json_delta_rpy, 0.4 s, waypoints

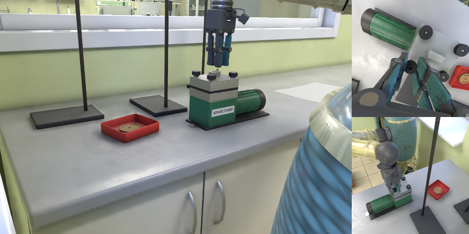R 733 -346 189, 1 0 -100, -12 99 0, 21. Camera 33 302 320, 77 -54 -32, -57 -82 2

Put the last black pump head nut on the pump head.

{"arm": {"position": {"x": 1.8, "y": -0.5, "z": -10.1}, "rotation": {"roll": 0.0, "pitch": 0.0, "yaw": -0.1}, "grip": 0.00}}
